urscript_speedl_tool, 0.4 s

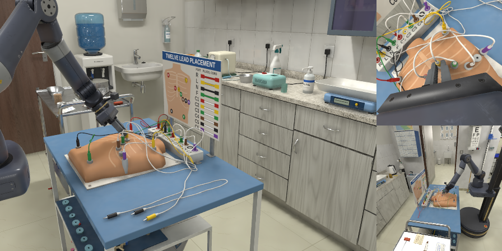R -260 440 1205, 61 79 1, 2 0 -100, 11. Base. Camera 563, 0 32 95, 100 1 0

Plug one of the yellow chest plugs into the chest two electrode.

speedl(in_tool([-0.029, 0.002, 0.028, 0.00, 0.00, 0.00]), a=5)
rq_move(254)
set_base([0.000, 0.000, 0.000])
